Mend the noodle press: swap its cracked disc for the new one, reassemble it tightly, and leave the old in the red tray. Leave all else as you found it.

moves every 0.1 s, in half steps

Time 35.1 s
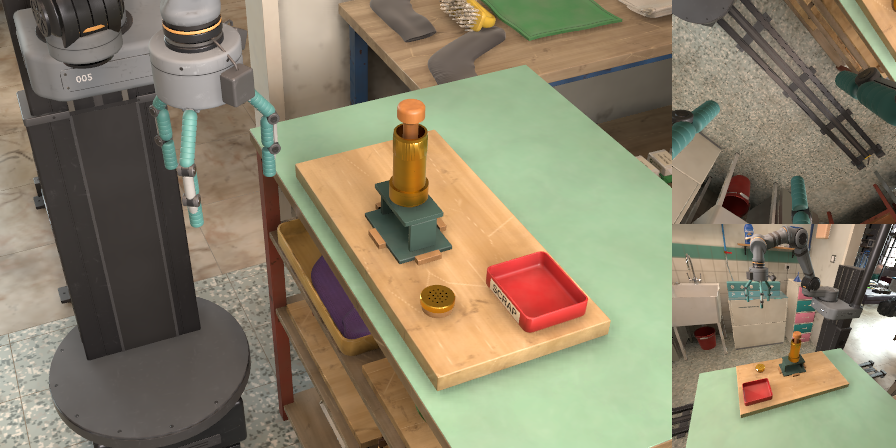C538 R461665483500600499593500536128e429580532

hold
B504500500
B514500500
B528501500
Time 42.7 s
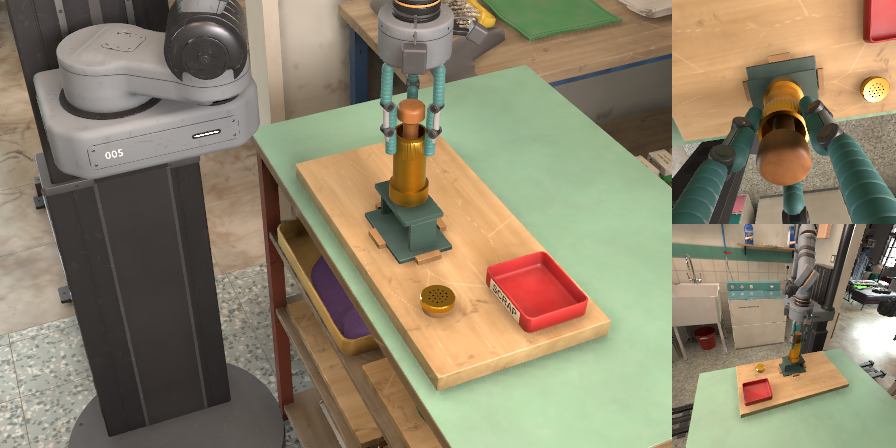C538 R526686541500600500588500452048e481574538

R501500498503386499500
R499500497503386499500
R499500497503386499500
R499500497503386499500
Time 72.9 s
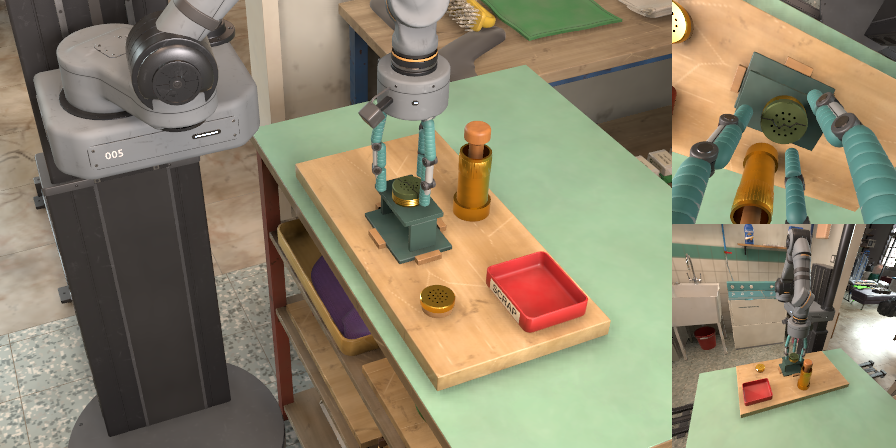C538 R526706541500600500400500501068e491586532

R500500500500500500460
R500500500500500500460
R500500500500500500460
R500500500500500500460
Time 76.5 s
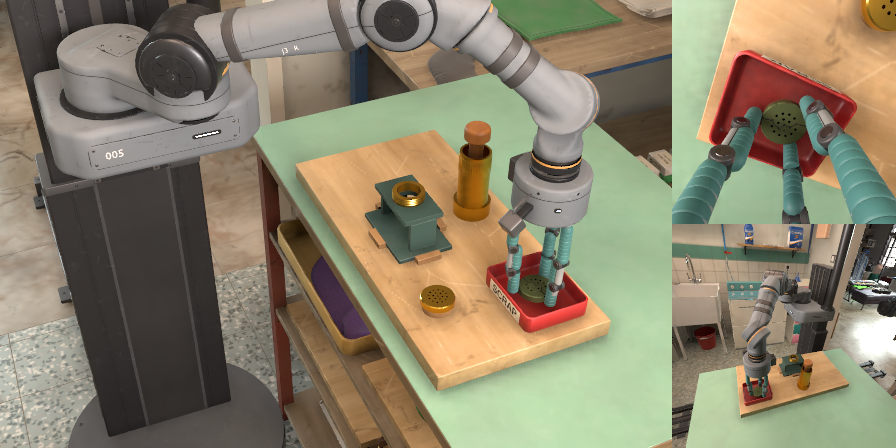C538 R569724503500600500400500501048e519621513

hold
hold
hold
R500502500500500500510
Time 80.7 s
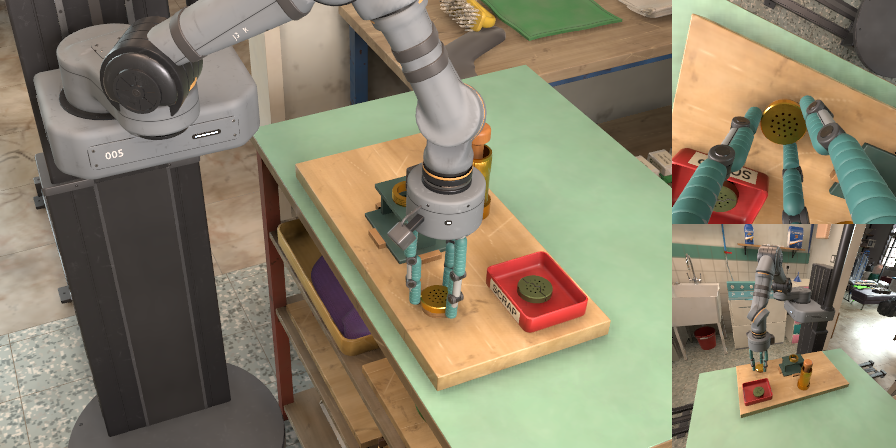C538 R534724498500600500400500501049e501602505

R500492500
R500478500
R500458500
R500438500
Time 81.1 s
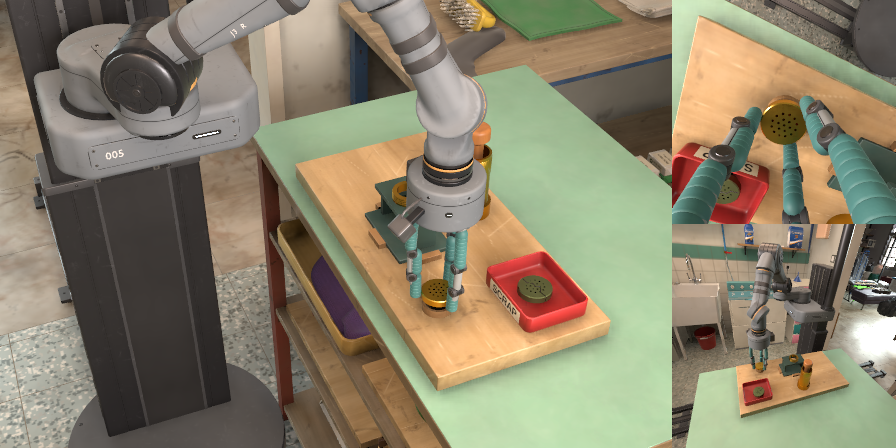C538 R534719498500600500400500501048e498599505

R499432502
R498436506
R498444513
R496452524
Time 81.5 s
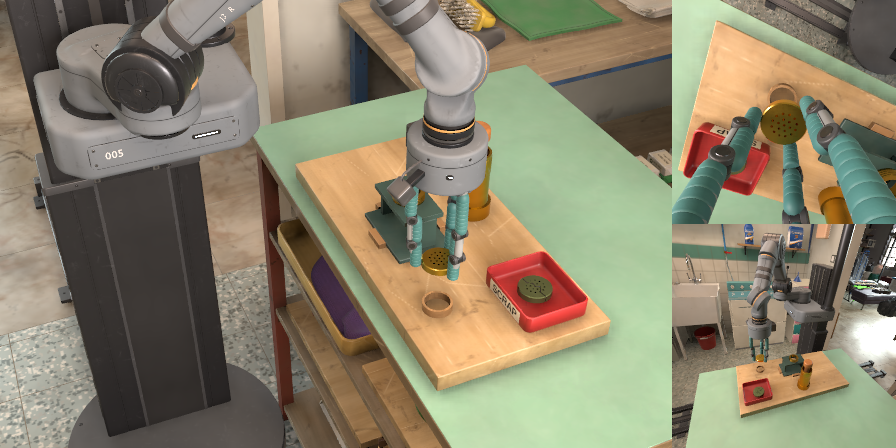C538 R534705499500600500400500501048e492590507

R494464534
R491474542
R489486553
R487494566
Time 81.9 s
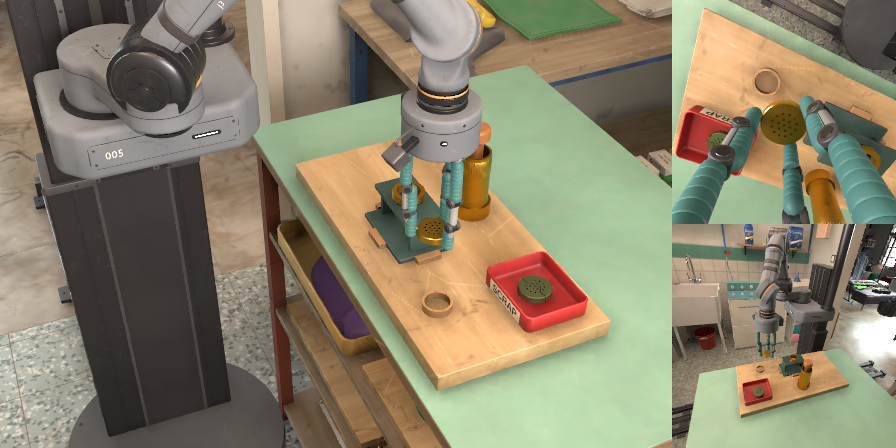C538 R532700508500600500400500501048e489586513

R485498579
R483498590
R481498596
R480500595
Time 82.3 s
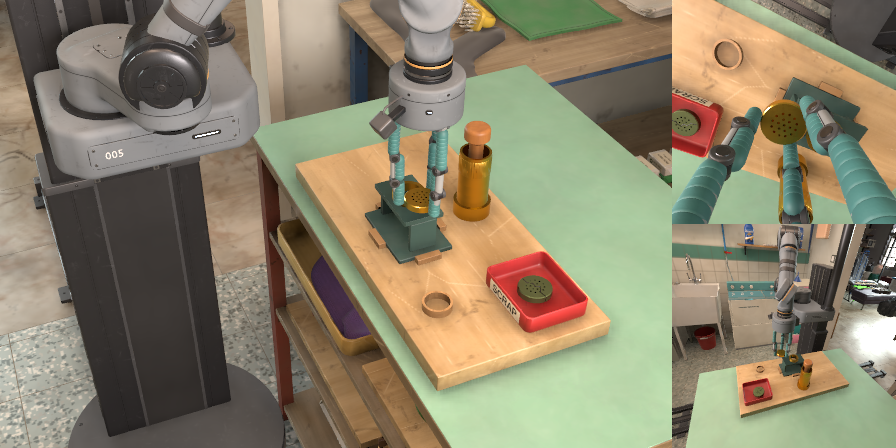C538 R529699527500600500400500501048e487583523

R483500583
R488498562
R492498538
R497500515
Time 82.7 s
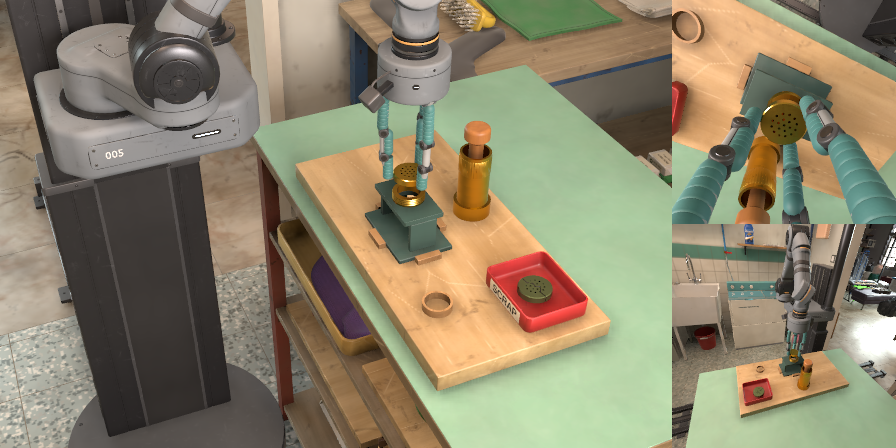C538 R526699541500600500400500501048e487582531

hold
hold
hold
R500516500
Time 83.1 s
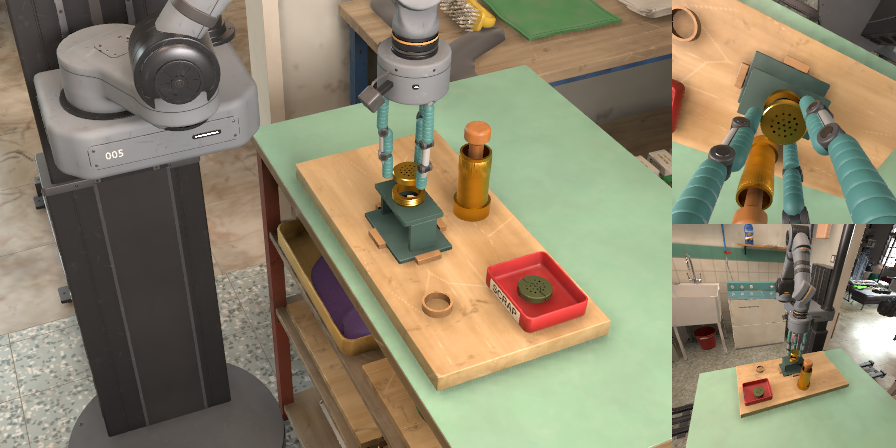C538 R526700541500600501400500501048e487582531

R501534498
R501534498
R500522500
R498508499
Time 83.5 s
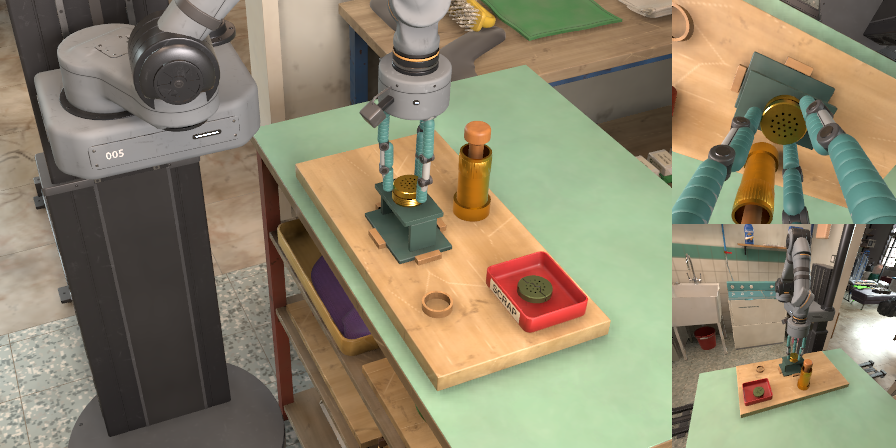C538 R526706541500600501400500501048e491586532

hold
R500500500
hold
R500502500498500499520
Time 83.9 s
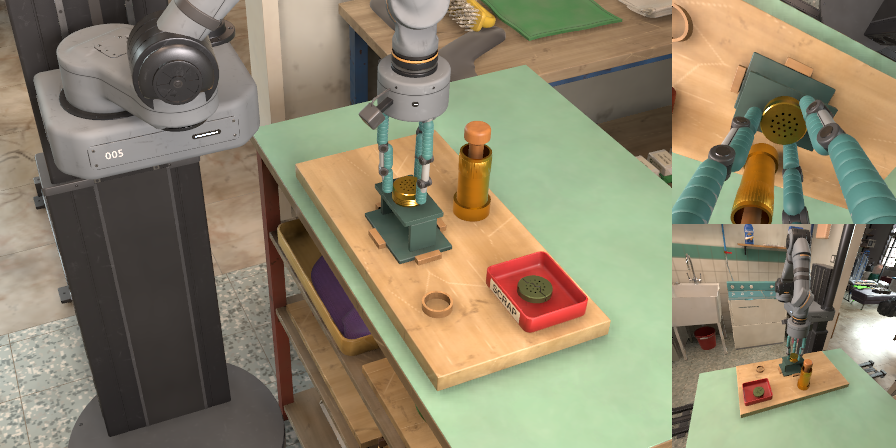C538 R526706541500600500400500501048e491586532

hold
hold
hold
hold
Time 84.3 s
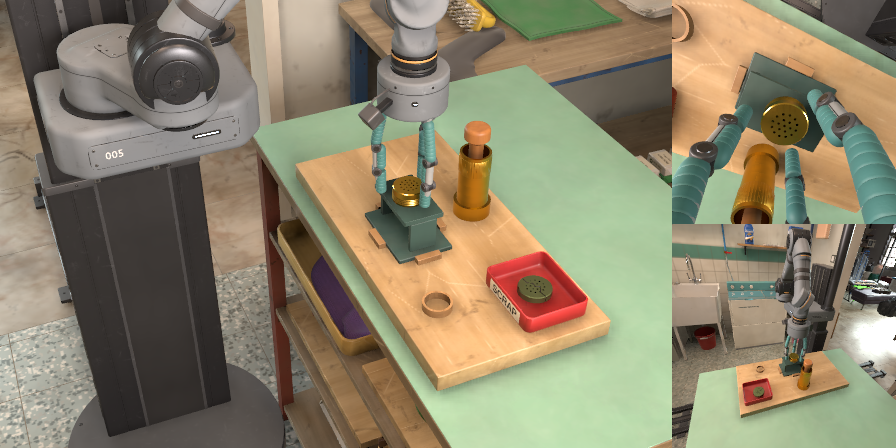C538 R526706541500600500400500501068e491586532

hold
R500496500
R500476500
R500450500
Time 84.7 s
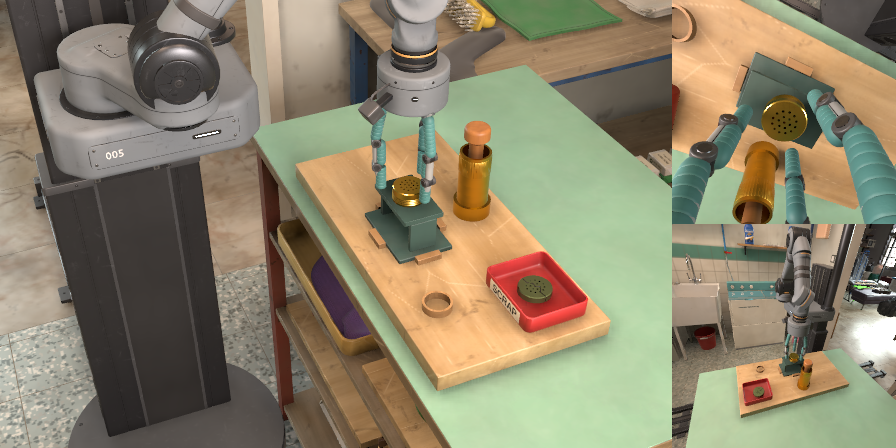C538 R526703541501600500400501501068e490585532

R500422500
R502408501501496503500
R505418503501478503500
R511438505500460500500
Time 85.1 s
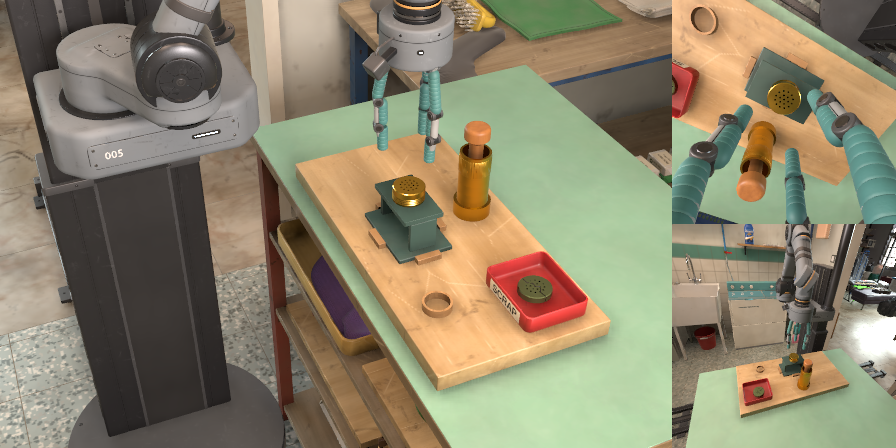C538 R527685541500600500400500491068e480578530

R524454511500452500500
R535464519499450502500
R547478524499450502500
R556490531500450500500
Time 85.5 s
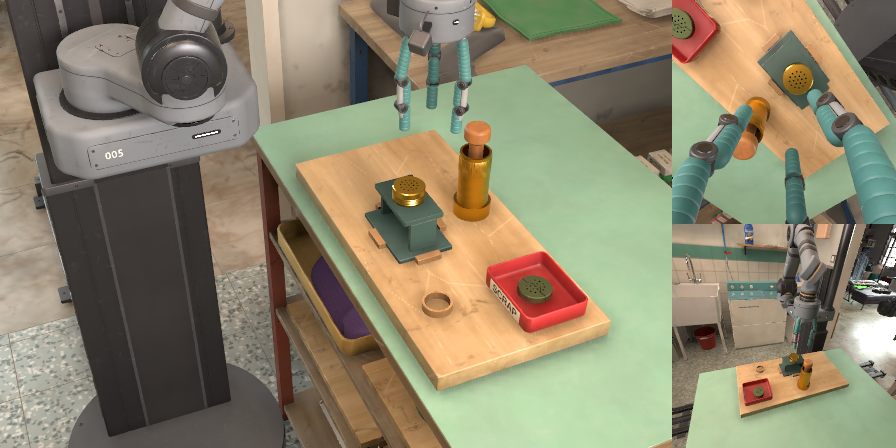C538 R535679545500600500411500455068e482578532

R569498537500450500500
R580500542500450500500
R572500536501450498500
R553500528501454498500
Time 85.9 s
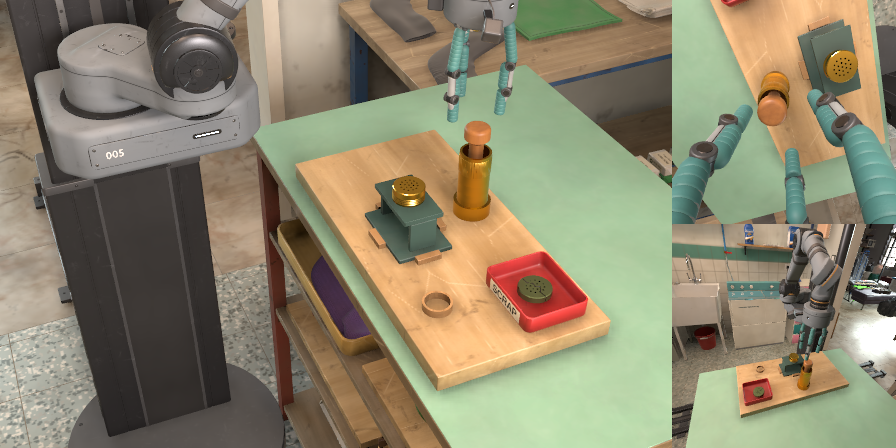C538 R550678553499600500433499426068e495585539

R525500512501472498500
hold
R500500500
hold
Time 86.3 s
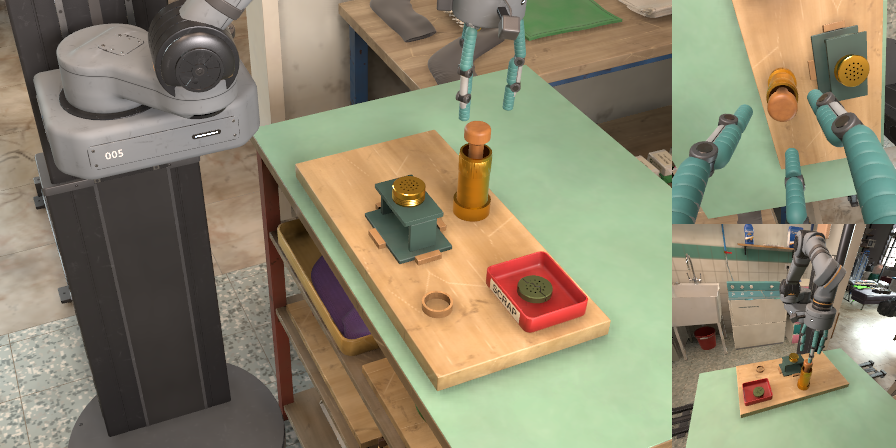C538 R552678554500600500439500421068e498587540

R500504500
R501520498
R501542498
R502566501
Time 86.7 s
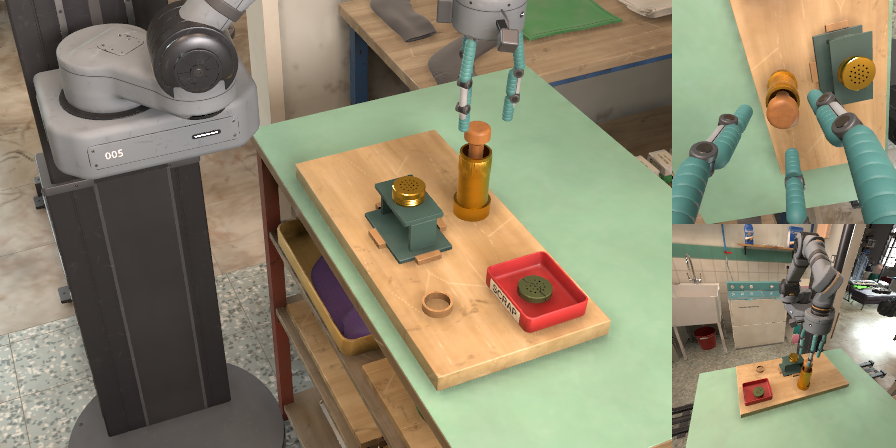C538 R552685554500600500439500421068e499588540

R502584501
R500586500
R500576500
R500554500
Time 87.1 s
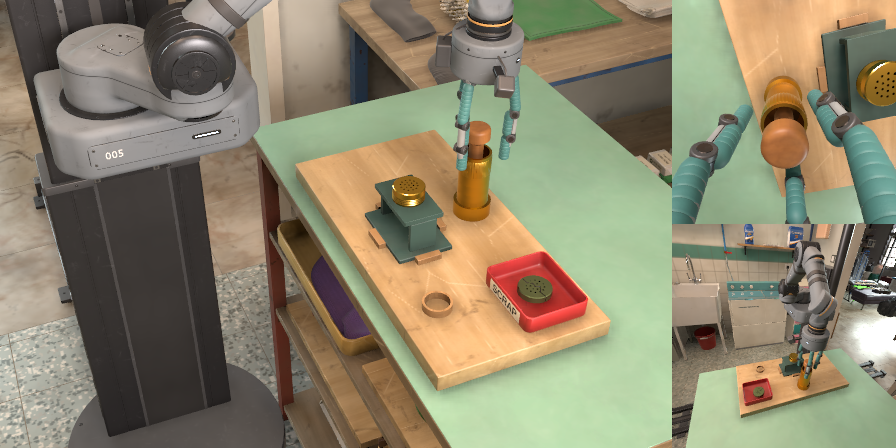C538 R552702555499600500439500421068e505595541

R498534499
R500516500
R500506500
hold
hold
